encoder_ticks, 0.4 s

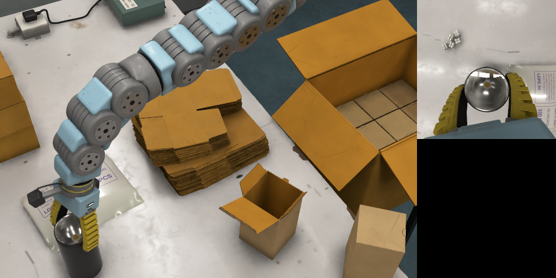R joints -24 22 13 4 14 -23 -13, 849 61 131, 27 5 -96, 19 -98 0, 75. Torso joints 379. Base. Camera 1044 735 1139, -43 -52 -74, -77 63 0
1777,2301,2197,2092,2204,1786,1896,75,379,0,0,2048

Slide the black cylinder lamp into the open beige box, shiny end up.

1779,2303,2196,2091,2201,1787,1895,56,380,0,0,2048
